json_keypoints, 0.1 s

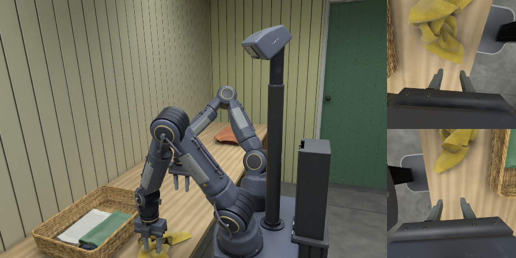R 397 -99 988, 0 7 -100, 100 0 0, 43. L 371 224 911, 1 0 -100, -100 -7 -1, 41. Base. Camera -139 954 1612, 39 -88 -28, -92 -39 -5
{"right": {"points": [397.4, -107.3, 1107.6, 365.9, -99.0, 987.9, 428.8, -98.8, 987.9]}, "left": {"points": [369.4, 224.5, 1030.7, 340.2, 222.2, 910.3, 401.1, 226.3, 911.0]}, "base": [0.0, 0.0, 0.000]}

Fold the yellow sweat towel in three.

{"right": {"points": [397.5, -107.3, 1107.6, 366.0, -99.1, 987.9, 428.9, -98.9, 987.9]}, "left": {"points": [363.1, 221.2, 1019.0, 335.0, 221.5, 898.5, 395.4, 220.9, 899.6]}, "base": [0.2, 0.0, 0.000]}
